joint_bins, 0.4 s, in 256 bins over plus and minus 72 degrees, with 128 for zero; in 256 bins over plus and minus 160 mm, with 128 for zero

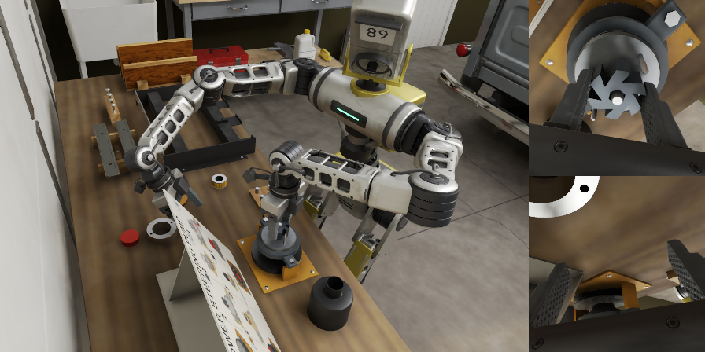R joints 94 23 -118 51 -37 86 -117, 507 -139 55, -40 41 -82, -71 -71 0, 92. L joints 104 28 -101 107 100 -82 1, 399 72 111, 0 1 -100, -97 -24 0, 45. Torso joints 393. Base. Camera 913 547 828, -54 -57 -63, -76 65 6

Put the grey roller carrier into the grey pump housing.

128 128 128 128 128 128 128 213 126 128 127 128 126 129 128 91 128 128 128 128
